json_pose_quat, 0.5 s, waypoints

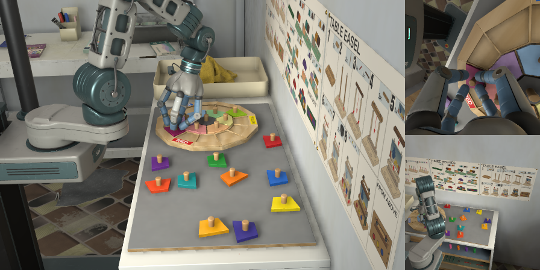R 384 113 51, -29 -17 -94, 94 -23 -25, 24, tips 0 -23 157, 20 0 156, 0 20 156, -23 0 157. Base. Camera 490 -1137 655, -2 89 -46, 100 1 -3
{"arm": {"position": [0.384, 0.113, 0.051], "rotation": [0.025, -0.764, -0.622, 0.171], "gripper": 0.024, "thumb": [0.000, -0.023, 0.157], "index": [0.020, 0.000, 0.156], "middle": [0.000, 0.020, 0.156], "ring": [-0.023, 0.000, 0.157]}, "base": [0.000, 0.000, 0.000]}

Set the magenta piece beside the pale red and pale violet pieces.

{"arm": {"position": [0.384, 0.106, 0.071], "rotation": [0.023, -0.770, -0.615, 0.168], "gripper": 0.035, "thumb": [0.000, -0.025, 0.157], "index": [0.026, 0.000, 0.158], "middle": [0.000, 0.029, 0.159], "ring": [-0.024, 0.000, 0.158]}}
